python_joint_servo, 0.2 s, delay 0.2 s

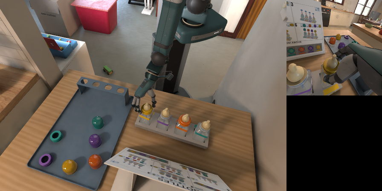R joints 57 39 123 -28 41, 383 -432 126, 46 1 -89, 3 -100 0, 58, tips 14 10 125, 22 84 126, 4 83 125. Torso joints 708. Base. Camera 773 -640 812, -54 26 -80, 42 91 2
arm.servo_j([0.991, 0.685, 2.155, -0.485, 0.712])
arm.gripper.move(0.058)
arm.move_thumb(0.014, 0.010, 0.125)
arm.move_index(0.022, 0.084, 0.126)
arm.move_middle(0.004, 0.083, 0.125)
torso.move(0.708)
base.move(0.000, 0.000, 0.000)

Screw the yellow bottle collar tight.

arm.servo_j([0.955, 0.660, 2.030, -0.201, 0.061])
arm.move_thumb(0.015, 0.010, 0.125)
arm.move_index(0.022, 0.083, 0.126)
